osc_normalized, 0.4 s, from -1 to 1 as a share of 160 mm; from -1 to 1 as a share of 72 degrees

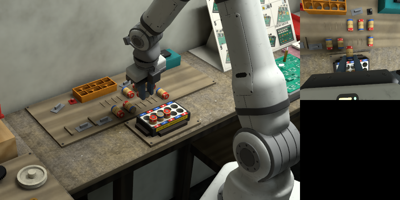R 483 -222 80, 8 -22 -97, -32 -93 18, 21. Camera -92 792 848, 40 -72 -56, -86 -51 5

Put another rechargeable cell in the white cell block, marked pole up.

[-0.095, 0.144, 0.111, 0.134, 0.365, -0.054, 0.80]
